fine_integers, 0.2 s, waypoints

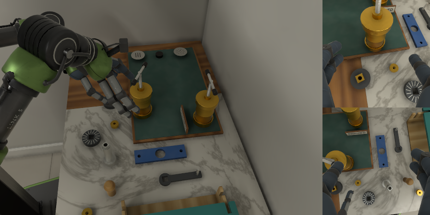R 418 -51 256, 51 -19 -84, -23 -97 8, 110, tips 0 -64 146, 12 63 147, -12 64 147. L 387 107 134, 69 -34 -64, -44 -90 -1, 110, tips 0 64 145, 12 -63 147, -12 -63 147. Base. Camera 344 -478 720, 22 59 -78, 94 -33 1
41834,-5061,25634,28623,-2987,8301,11028,0,-6407,14582,1151,6301,14689,-1151,6361,14656,38668,10690,13423,26152,-6160,12278,10974,0,6399,14528,1152,-6303,14662,-1151,-6266,14686,0,0,0

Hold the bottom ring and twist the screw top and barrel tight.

done
